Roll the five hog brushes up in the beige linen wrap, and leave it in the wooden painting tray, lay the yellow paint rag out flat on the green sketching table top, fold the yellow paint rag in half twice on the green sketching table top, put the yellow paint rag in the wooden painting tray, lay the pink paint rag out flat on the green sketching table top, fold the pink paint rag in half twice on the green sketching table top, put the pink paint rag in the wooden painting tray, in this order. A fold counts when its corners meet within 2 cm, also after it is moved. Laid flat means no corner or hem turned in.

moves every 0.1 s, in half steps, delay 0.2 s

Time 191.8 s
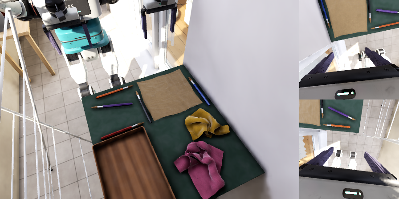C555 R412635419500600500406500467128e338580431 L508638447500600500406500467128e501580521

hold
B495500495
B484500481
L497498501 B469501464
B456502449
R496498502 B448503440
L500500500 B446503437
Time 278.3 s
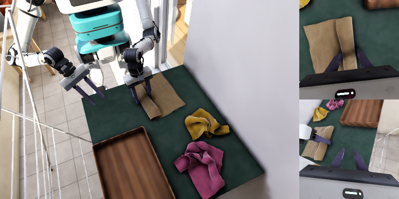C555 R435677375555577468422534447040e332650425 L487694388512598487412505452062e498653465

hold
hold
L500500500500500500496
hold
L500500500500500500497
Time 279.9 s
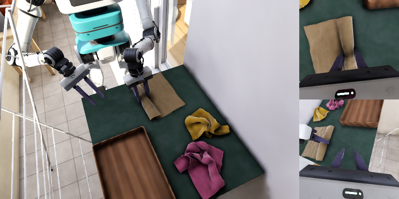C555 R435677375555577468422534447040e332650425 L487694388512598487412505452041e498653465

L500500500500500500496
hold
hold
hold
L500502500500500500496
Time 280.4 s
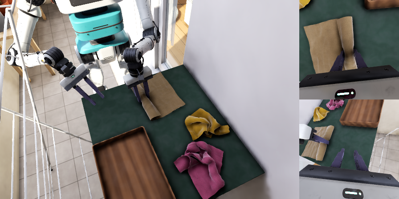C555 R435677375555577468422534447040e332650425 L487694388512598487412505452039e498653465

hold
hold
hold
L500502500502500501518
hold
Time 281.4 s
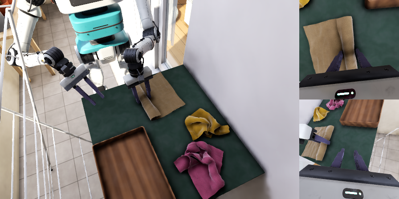C555 R435677375555577468422534447040e332650425 L487694388512598487412505452055e498653465

hold
R497500501 L500486500496500500500
R493500500499500502500 L500470500491500499500
R490500501496502502500 L500462500491500499500
R490500501 L500462500493500500500
R490502501497500501500 L500466500491500499500
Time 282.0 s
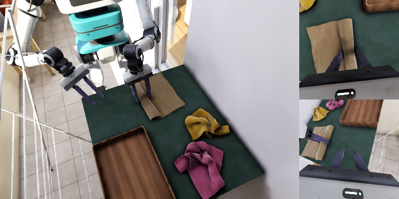C555 R434677375555577468422533447040e332650425 L487691388512598484412503452057e499653465

R489502503497500501500 L501476503491500499496
R489500503496500502500 L511490509
R487498502 L526498515499502502500
R487500502497500501500 L545502527499502502500
R489500503497500501500 L561504534497502501496
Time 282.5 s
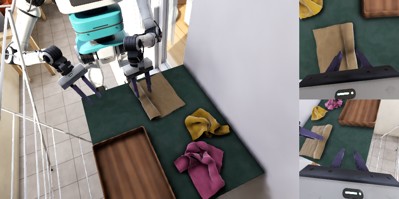C555 R431677376554577465421530446040e329649426 L488683390512597477412500452052e500654467

R489500503496502502500 L576504540
R488500500 L583506545500500500496
R488500500497500501500 L584508543500500500500
R489500503497500501500 L577508539500500500496
R492500502496500502500 L565508532499500502500
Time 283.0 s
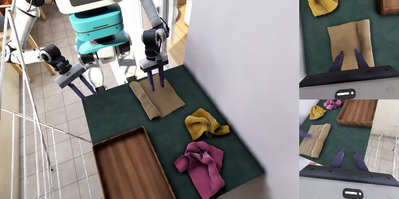C555 R427677376552576462421528446040e326648428 L508684400511596475412498453045e511657479

R493500500 L551510523499500502496
L537518515502500501500
L526526511506500501500
L516532507508500502500
L509530505505500503500
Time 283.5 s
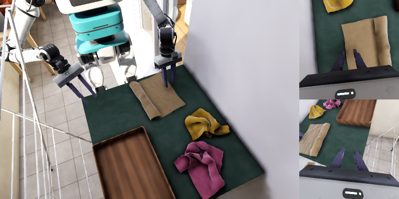C555 R425677377552576461420526445040e324647429 L522688407509596475411497454037e519657490

L505524503
L502514501
L500510500
L500508500
hold
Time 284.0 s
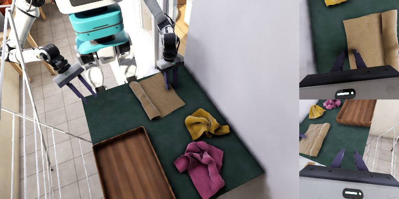C555 R425677377552576461420526445040e324647429 L524694408508597478411497454037e520658491

hold
L498504499502500501496
hold
L496504500500500500494
L494504499
L494504499500502500494
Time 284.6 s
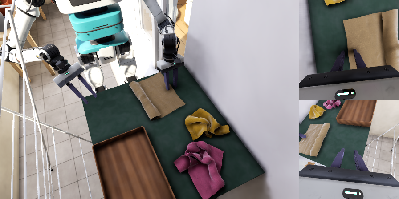C555 R425677377552576461420526445040e324647429 L524694408508597479411497454037e520657491

L494504499
L496504500500500500495
L494504499
L494504499502500501495
L494504499
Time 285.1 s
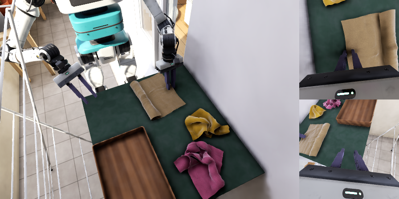C555 R425677377552576461420526445040e324647429 L523694407508597478411497454020e519658491

L495504497500500500497
L493504496500500500495
L492504498500500500496
L494504499500500500497
L496504500500500500497
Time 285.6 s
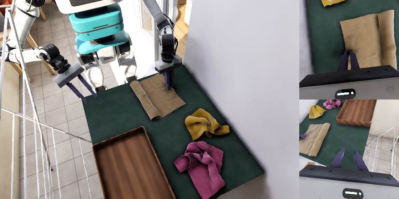C555 R425677377552576461420526445040e324647429 L522694406508597478411497454010e518658490

hold
hold
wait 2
L498496499501500498500
L498486499499500497500
L499478497
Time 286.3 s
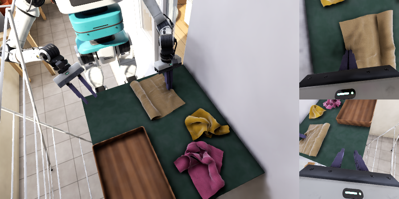C555 R425677377552576461420526445040e324647429 L521694406508597478411497454003e518658490

L500474500498500496500
L498472499498500496500
L499474497498500496500
L499478497
L500482500499500497500
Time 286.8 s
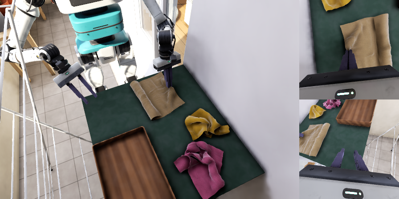C555 R425677377552576461420526445040e324647429 L521689406511597477411499454003e519657489

L500490500
L500496500
hold
hold
hold
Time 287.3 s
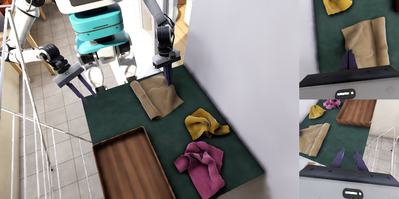C555 R425677377552576461420526445040e324647429 L521685406513596476411500454003e519656487

L490484497495500497500
L480466495490500497500
L472456493489500496500
L471456490490500494500
L470460487489500496500
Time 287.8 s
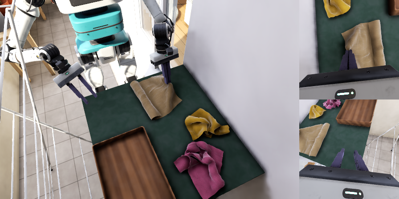C555 R425677377552576461420526445040e324647429 L518680405515595471411500454003e519656487

L470464484488500497500
L468468483487500499500
L468472483487500499500
L466474482488500497500
L465476481489500498500
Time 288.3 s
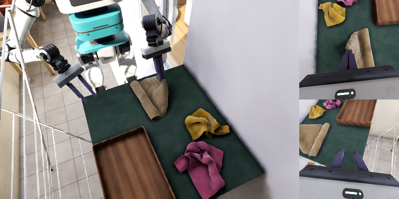C555 R425677377552576461420526445040e324647429 L510670401518591462411498454003e516657483

L463482480491500499500
L461486479492500498500
L459488478493500496500
L459492478495500497500
L459496478495500497500e483494478
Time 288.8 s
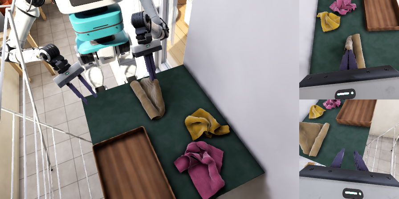C555 R425677377552576461420526445040e324647429 L500665396520586453411495454003e511657478

L457500479498500496500
L455504478499500497500
L453510477500502496500
L458514477500502496500
L465516481502500497500
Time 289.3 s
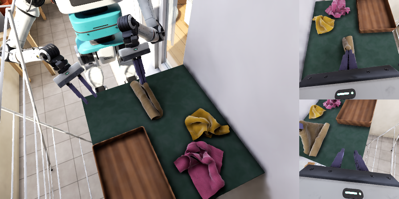C555 R425677377552576461420526445040e324647429 L487664389523584451411497454003e505656472

L478510489
hold
L500500500
hold
hold
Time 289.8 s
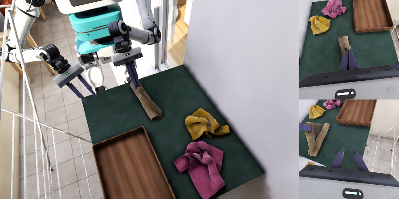C555 R425677377552576461420526445040e324647429 L481667386525584452411500454003e499655468

L488510493505500496500
L475522487509500493500
L470526484511500493500
L470528484511500493500
L473530486513500494500
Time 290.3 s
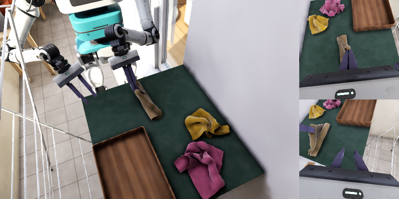C555 R425677377552576461420526445040e324647429 L478670384528585455411505454002e497654466

L478532489513500494500
L483534490514498492500
L485534491514498492500
L487534495511500493500
L490538497510500494500
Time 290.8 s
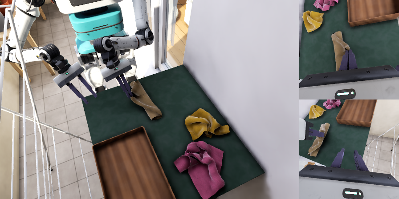C555 R425677377552576461420526445040e324647429 L472679381535588467413517454002e489651459

L494538499511498493500
L497532498511498493500
L498526499508500495500
L500522500504500498500
L502518501504500498500
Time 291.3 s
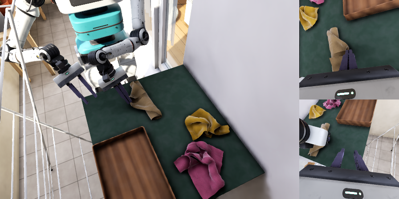C555 R425677377552576461420526445040e324647429 L470687380540588477415527455002e482648456

L500514500504500498500
hold
L500502500
hold
hold
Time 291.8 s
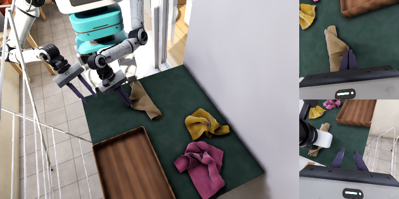C555 R425677377552576461420526445040e324647429 L470692380542588480415531457002e481648456

L502500501500500500514
hold
hold
hold
hold
hold
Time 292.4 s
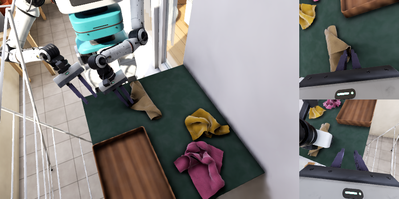C555 R425677377552576461420526445040e324647429 L470692380542588480415530456016e481648456

L492488502500500500503
L485476505500500500506
L484468507
L490468506
L501472503497500510500e515498498
L512476500493500519505e534508509
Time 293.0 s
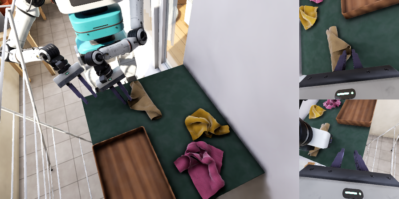C555 R425677377552576461420526445040e324647429 L467687382542588479415530456022e480647455

L528478503493500524500
L539478505493500524503
L546482504492500521500
L546490504494502522500
L544498508496502526500
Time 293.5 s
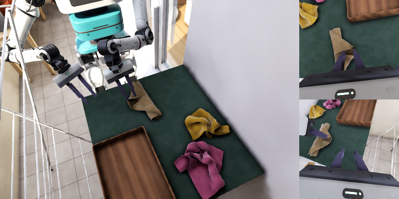C555 R425677377552576461421526445040e324647429 L474680382525593473411511455030e488650458

L545502510499502525504
L547506514501502526500
L546506513503502527500
L540508515503504527500
L531506511502504524500
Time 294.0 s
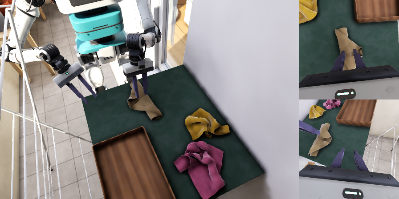C555 R425677377552576461421526445040e324647429 L485679385504596471410491457034e499654466

L518504506502500515500
L506500501501500505500
hold
hold
L504512498501496498500
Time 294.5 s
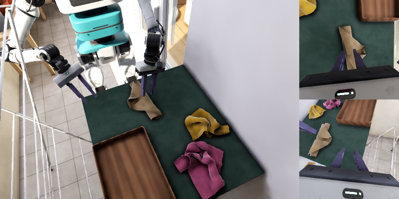C555 R425677377552576461420526445040e324647429 L492681387486595473412475459034e504655470

L508524495501494498500
L508528495503494499500
L508526495503494499500
L504520498
L500514500
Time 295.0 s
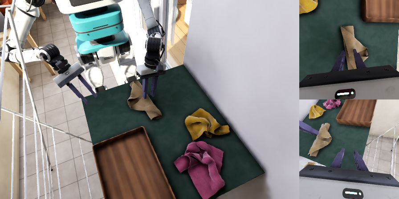C555 R425677377552576461420526445040e324647429 L493685386488596474414477455034e504655470

L498510499
L498508499
hold
hold
hold
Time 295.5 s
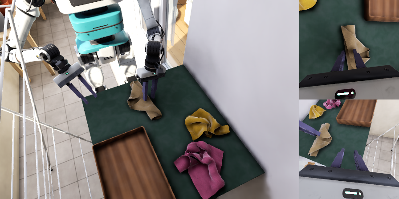C555 R425677377552576461420526445040e324647429 L493689386489596474414477454034e503656471

L500500500500500500495
hold
L498500499500500500494
L497498498
L497498498500500500494
L497498498
L495500497500500500494
L495500497
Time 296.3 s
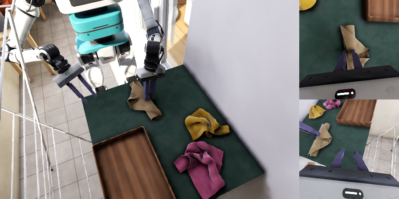C555 R425677377552576461420526445040e324647429 L493688385489596474414477454023e503656471

L495498497500500500495
L495498497
L495498497500500500496
L495498497
L495498497500500500497
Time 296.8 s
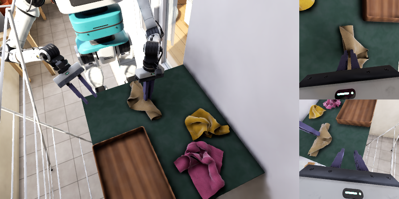C555 R425677377552576461420526445040e324647429 L491688385489596474414477454012e502656470

hold
L498500499
hold
hold
L500500500500500500504
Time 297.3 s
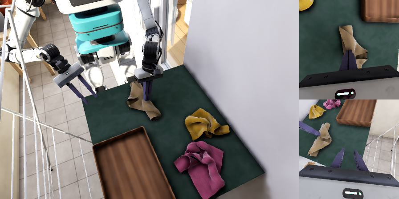C555 R425677377552576461420526445040e324647429 L490688384489596474414477454002e502655469

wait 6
L501492498499500497500
L500484496499498495500
L500478496499498495500
L500476496499500495500
L501478494499500495500
